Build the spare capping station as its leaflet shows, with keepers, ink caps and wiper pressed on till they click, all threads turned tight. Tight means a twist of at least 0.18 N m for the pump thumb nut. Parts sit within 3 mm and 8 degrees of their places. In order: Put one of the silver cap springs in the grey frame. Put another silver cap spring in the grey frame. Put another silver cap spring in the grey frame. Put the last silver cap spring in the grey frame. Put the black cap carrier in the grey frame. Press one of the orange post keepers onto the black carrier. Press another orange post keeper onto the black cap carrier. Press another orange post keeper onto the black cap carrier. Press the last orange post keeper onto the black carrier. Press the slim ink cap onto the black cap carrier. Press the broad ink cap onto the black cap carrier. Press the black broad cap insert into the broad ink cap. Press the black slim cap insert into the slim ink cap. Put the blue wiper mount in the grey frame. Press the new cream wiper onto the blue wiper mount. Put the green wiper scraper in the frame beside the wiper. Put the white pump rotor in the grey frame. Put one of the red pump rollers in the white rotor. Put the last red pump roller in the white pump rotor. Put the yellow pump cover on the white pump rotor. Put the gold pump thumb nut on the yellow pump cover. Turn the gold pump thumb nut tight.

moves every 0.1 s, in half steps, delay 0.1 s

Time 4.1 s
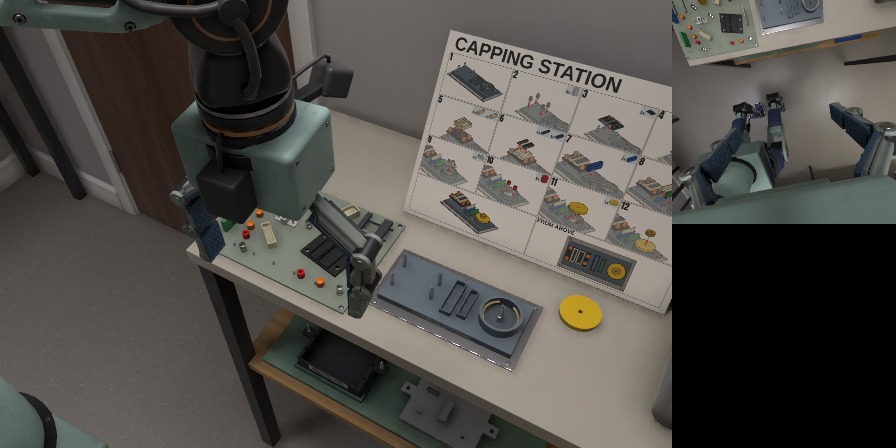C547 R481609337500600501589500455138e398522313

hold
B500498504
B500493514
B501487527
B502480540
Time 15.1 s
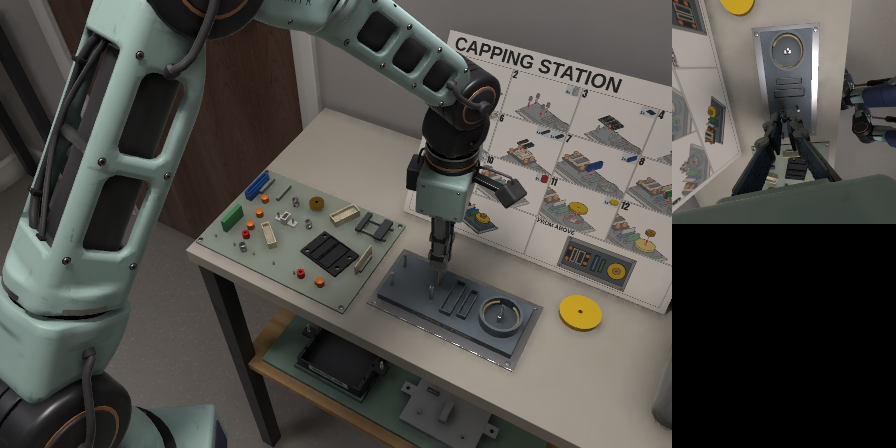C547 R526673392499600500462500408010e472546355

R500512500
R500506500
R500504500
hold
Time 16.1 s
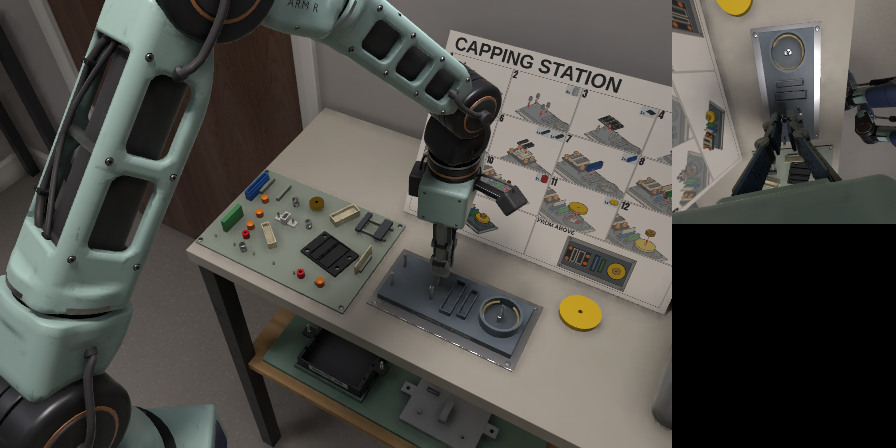C547 R527676392500600500462500407010e472547356

R499504498
R500506500
R500506500
hold
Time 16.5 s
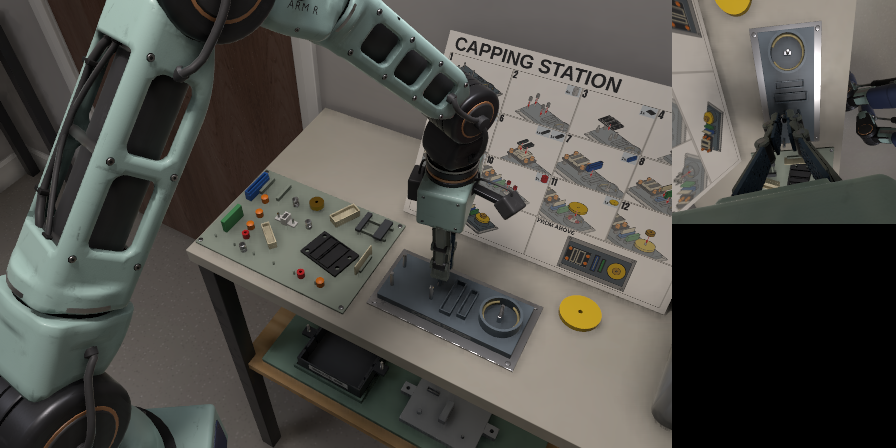C547 R527677392500600500462500407010e473547356

hold
hold
R500510500
R500520500
R500524500
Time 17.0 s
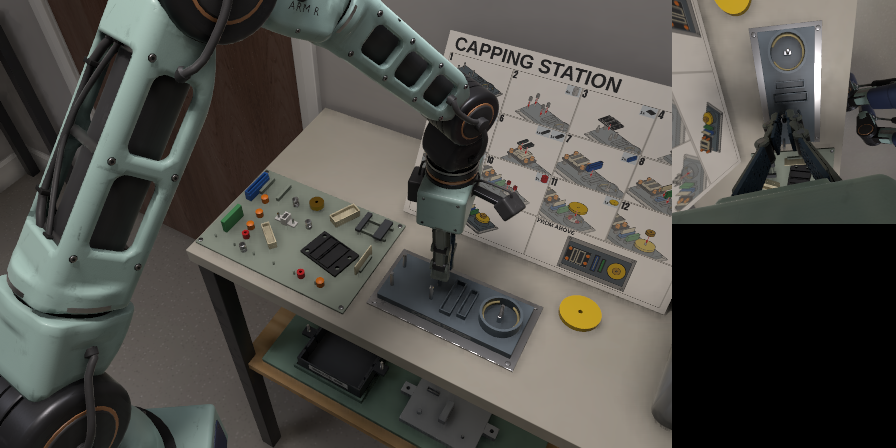C547 R526679392500600500462500407010e473548357

R500520500
R500514500
R500512500
R500510500
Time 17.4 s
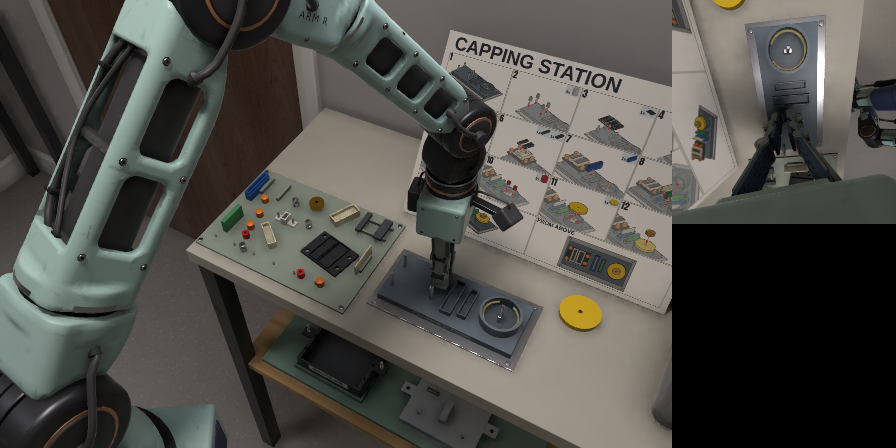C547 R527683392500600500462500407010e475550358

hold
R499502502
hold
hold
hold
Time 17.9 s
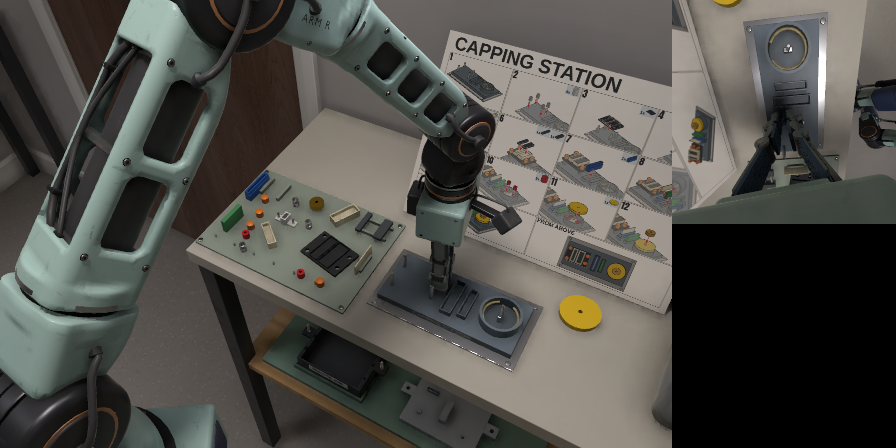C547 R526684392500600500462500407010e475550359

R500502500500500500510
R500502500500500500506
hold
hold
hold
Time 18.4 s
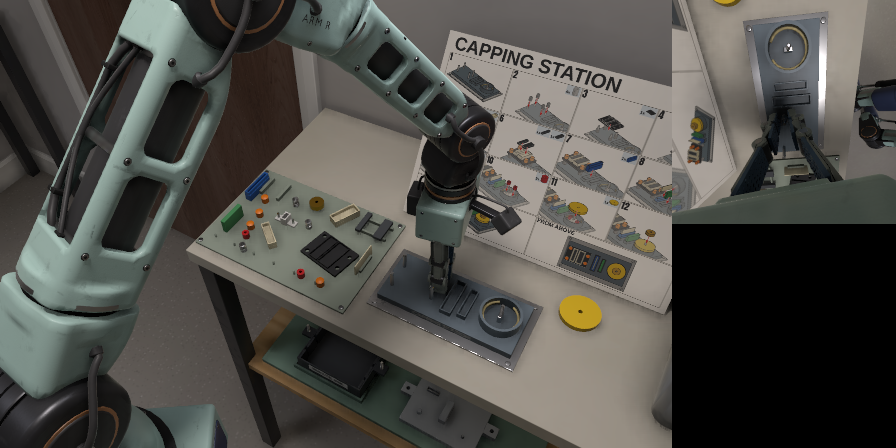C547 R526684392500600500462500407017e475550359

hold
R500484500
R498468501
R480460513
R459464528
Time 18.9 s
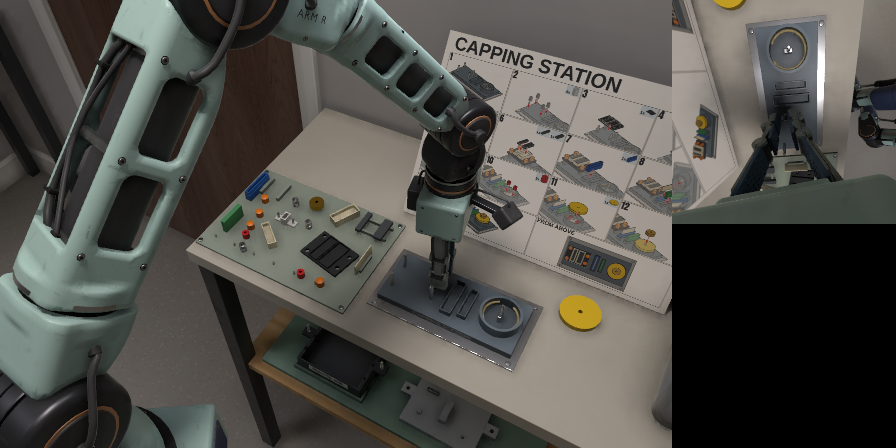C547 R526679392500600501462501408017e472547357

R438476545
R425492552
R418500556
R418500558
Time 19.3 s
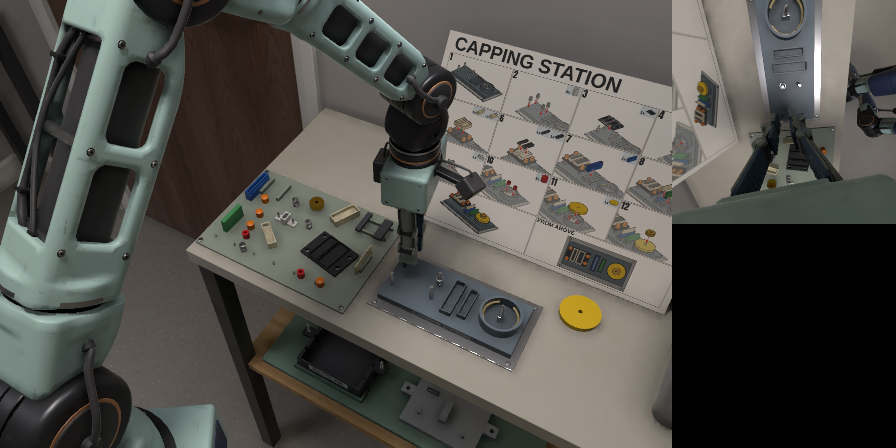C547 R511675402500600500462500407017e462545360

R418500558
R418500556e465498515
R418500556
R421500555
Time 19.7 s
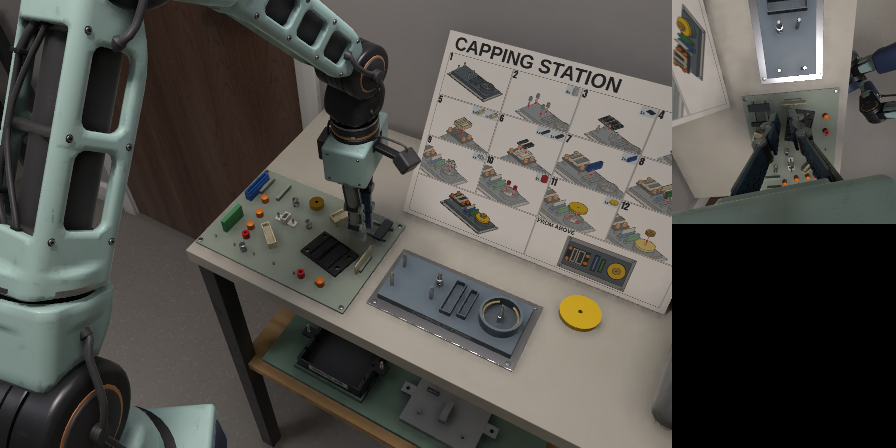C547 R493675414501600500462500408017e453544364

R428504551
R438508543
R454516533
R469522523
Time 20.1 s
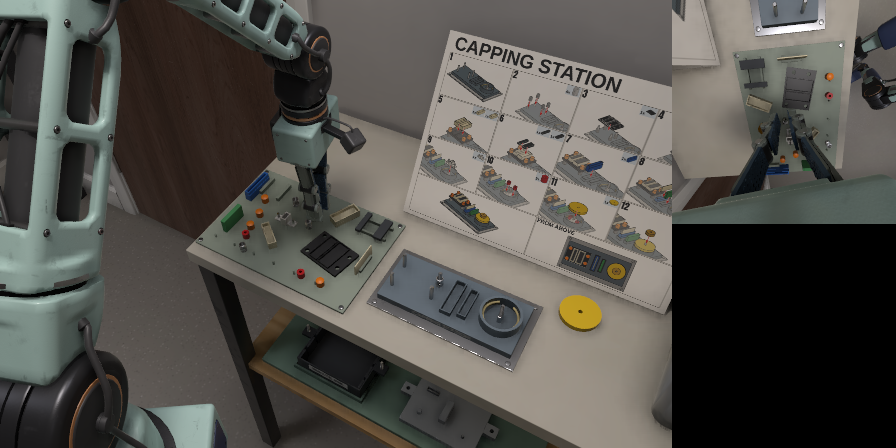C547 R478677425500600500462500407017e446547369

R487524511
R495522503
R500514500
R500508500
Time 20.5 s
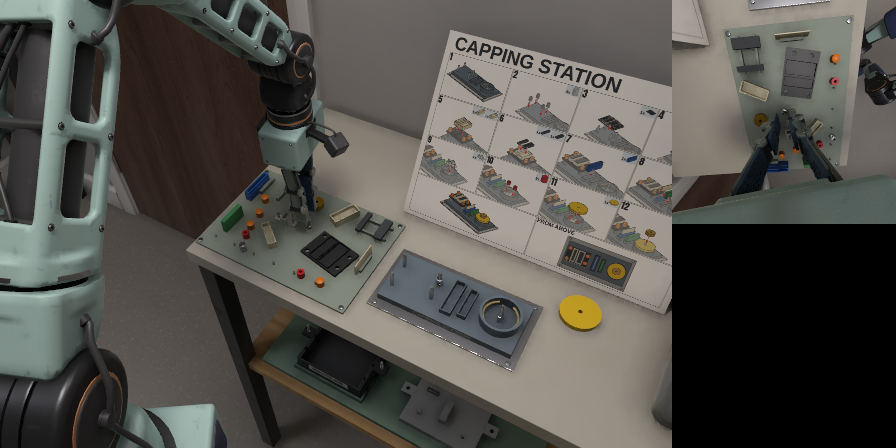C547 R475681427500600500462500407017e446549372

R500504500
hold
hold
hold
hold
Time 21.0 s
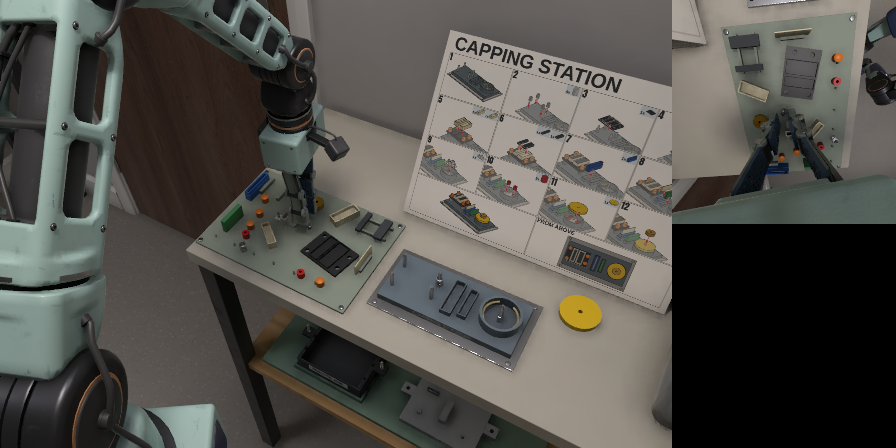C547 R475682427500600500462500407017e446549372

R501510498
R499518498502500501500
R498518499
R500514500
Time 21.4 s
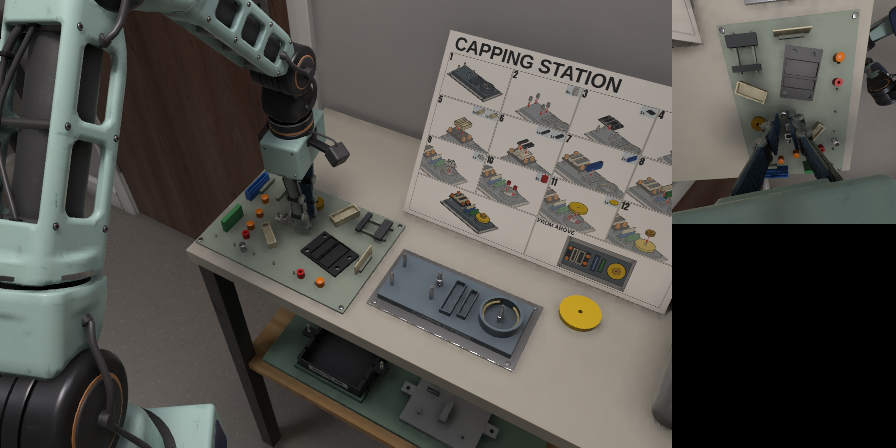C547 R475685426500600501462501408017e447551373

R500510500
R500508500
hold
hold
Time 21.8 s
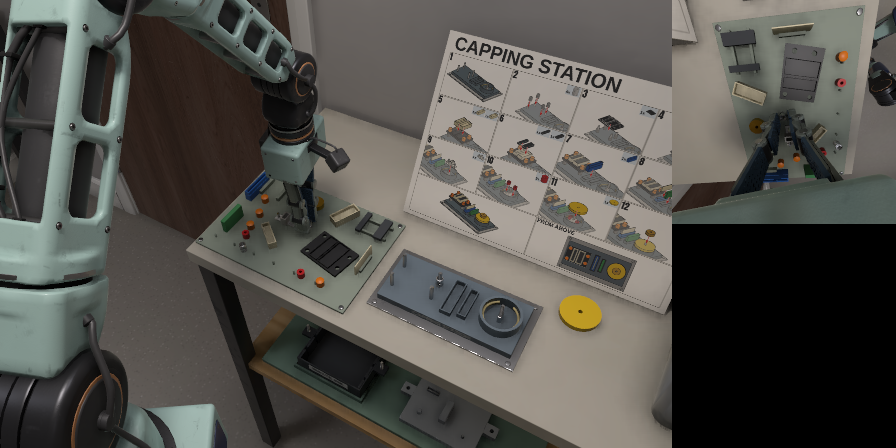C547 R475687426500600501462501408017e447551373

R499500502500500500491
hold
R500500500
hold
hold
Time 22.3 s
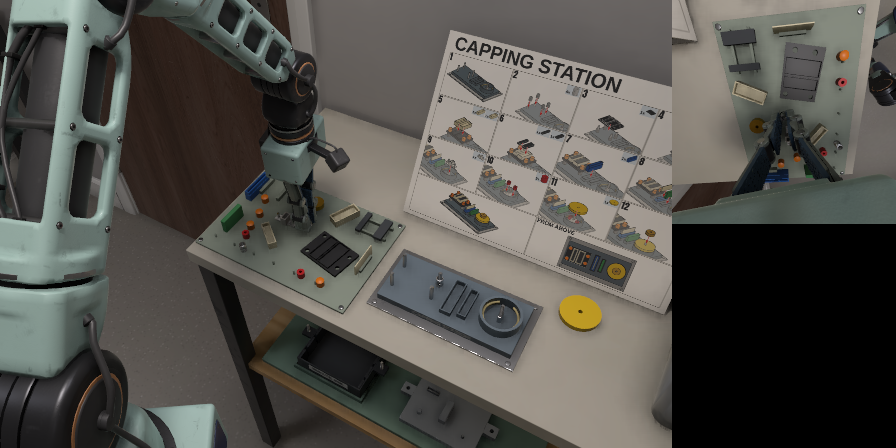C547 R475687427500600501462501408011e447552374

R500500500500500500496
hold
R500500500500500500504
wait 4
R500484500
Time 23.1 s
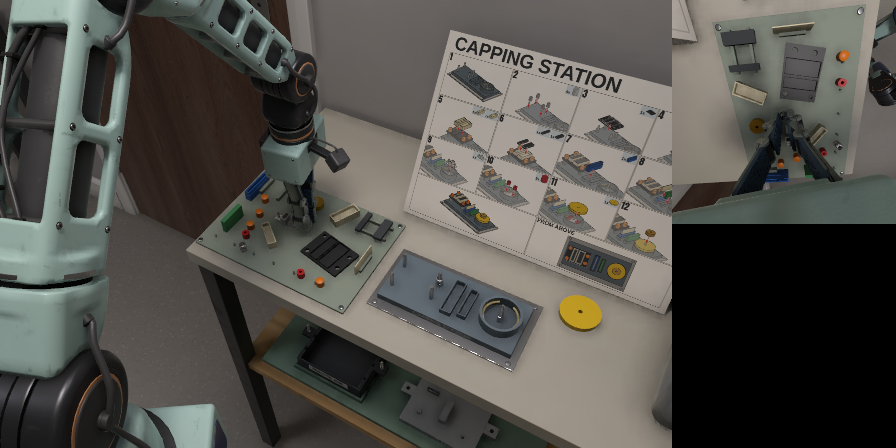C547 R475687426500600501462501408011e447552374

R502464499
R514448487500496500500
R528442474500492500500
R550456456498488501500
